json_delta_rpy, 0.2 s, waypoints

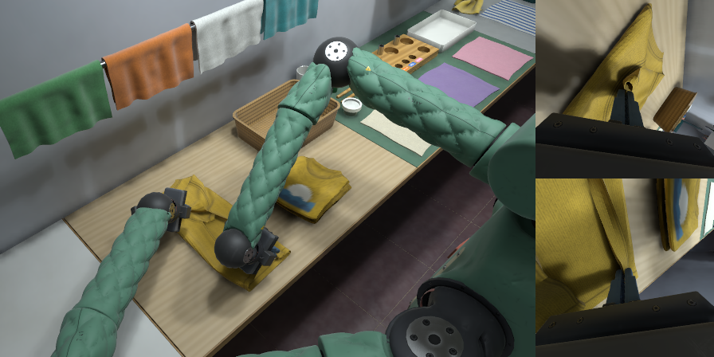R 541 91 26, 2 -67 -75, 2 -75 67, 4. L 818 170 33, 34 -58 -74, 39 -63 67, 3. Base. Camera 63 620 1027, 48 -51 -71, -71 -70 2

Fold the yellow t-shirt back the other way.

{"right": {"position": {"x": 0.0, "y": 0.1, "z": 0.0}, "rotation": {"roll": 0.7, "pitch": -0.1, "yaw": 0.0}, "grip": 0.12}, "left": {"position": {"x": 0.0, "y": 0.2, "z": 0.0}, "rotation": {"roll": -0.1, "pitch": 0.0, "yaw": 0.1}, "grip": 0.12}, "base": {"forward": 0.4, "left": 0.0, "turn_left": 0.0}}
